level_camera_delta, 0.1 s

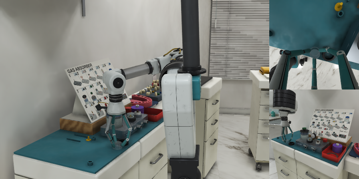R -85 629 1509, 1 100 0, 64 0 77, 33, tips 0 -20 199, 21 13 199, -20 13 199. Base. Camera 665, 0 24 97, 100 1 0

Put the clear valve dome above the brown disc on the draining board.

R500503500500500501485t500510497i485491495m515492496 B500500500
